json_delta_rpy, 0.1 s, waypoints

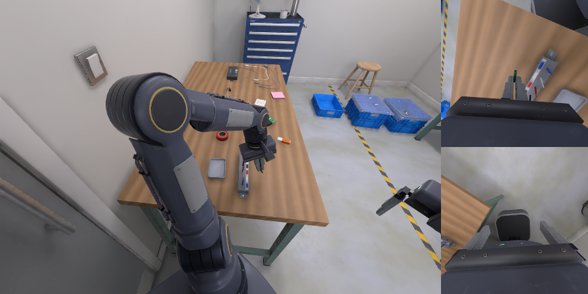R 443 -49 991, 0 0 -100, 0 -100 0, 110. L 364 326 881, 19 -15 -97, -90 36 -23, 4. Camera 17 68 1397, 39 58 -71, 83 -56 0

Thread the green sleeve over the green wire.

{"right": {"position": {"x": 0.0, "y": 0.4, "z": -0.3}, "rotation": {"roll": 0.0, "pitch": -0.1, "yaw": 0.0}}, "left": {"position": {"x": 2.8, "y": 22.2, "z": 10.0}, "rotation": {"roll": -13.1, "pitch": -0.4, "yaw": 9.1}, "grip": 0.00}}
